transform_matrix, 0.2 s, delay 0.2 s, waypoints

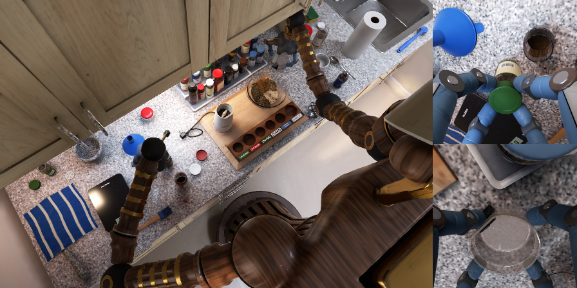R 704 -546 39, 0 0 -100, 25 -97 0, 78, tips 0 -47 179, 50 0 178, 0 51 178, -51 0 178. L 585 330 148, 23 11 -97, -33 -93 -19, 36, tips 0 29 178, 28 0 179, 0 -27 179, -28 0 179. Base. Camera 171 337 1333, 25 -23 -94, -60 -80 3
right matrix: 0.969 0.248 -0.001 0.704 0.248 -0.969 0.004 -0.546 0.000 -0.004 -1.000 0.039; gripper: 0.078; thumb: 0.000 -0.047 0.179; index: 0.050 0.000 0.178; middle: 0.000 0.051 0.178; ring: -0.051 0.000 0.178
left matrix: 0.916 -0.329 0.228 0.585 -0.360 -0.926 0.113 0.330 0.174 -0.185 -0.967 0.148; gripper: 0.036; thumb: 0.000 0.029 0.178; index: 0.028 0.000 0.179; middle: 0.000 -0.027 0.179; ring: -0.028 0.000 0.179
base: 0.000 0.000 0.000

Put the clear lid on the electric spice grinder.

right matrix: 0.969 0.246 -0.001 0.704 0.246 -0.969 0.003 -0.545 -0.001 -0.004 -1.000 0.039; gripper: 0.063; thumb: 0.000 -0.032 0.173; index: 0.028 0.000 0.171; middle: 0.000 0.028 0.171; ring: -0.029 0.001 0.171
left matrix: 0.942 -0.320 0.101 0.514 -0.326 -0.944 0.048 0.371 0.080 -0.078 -0.994 0.134; gripper: 0.022; thumb: 0.000 0.015 0.171; index: 0.005 0.000 0.167; middle: 0.000 -0.005 0.167; ring: -0.005 0.000 0.167
